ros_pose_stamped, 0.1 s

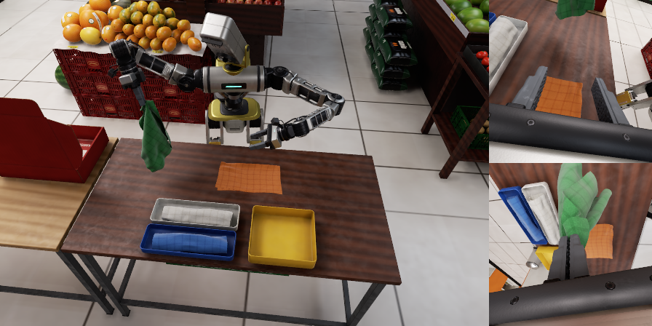R 359 -364 389, 31 24 -92, -95 14 -28, 2. L 429 71 225, -12 -90 -42, -99 13 0, 60. Base. Camera 1448 -10 1159, -69 3 -72, 4 100 0
right_pose: {position: {x: 0.3590, y: -0.3643, z: 0.3888}, orientation: {x: -0.656, y: 0.728, z: -0.013, w: 0.200}}
right_gripper: {position: 0.0020}
left_pose: {position: {x: 0.4292, y: 0.0714, z: 0.2248}, orientation: {x: 0.558, y: -0.633, z: 0.353, w: 0.404}}
left_gripper: {position: 0.0602}
base: {forward: 0.0000, left: 0.0000, turn_left: 0.000}

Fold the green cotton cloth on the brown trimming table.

right_pose: {position: {x: 0.3671, y: -0.3336, z: 0.4108}, orientation: {x: -0.695, y: 0.683, z: -0.023, w: 0.224}}
right_gripper: {position: 0.0032}
left_pose: {position: {x: 0.4291, y: 0.0715, z: 0.2245}, orientation: {x: 0.558, y: -0.633, z: 0.353, w: 0.404}}
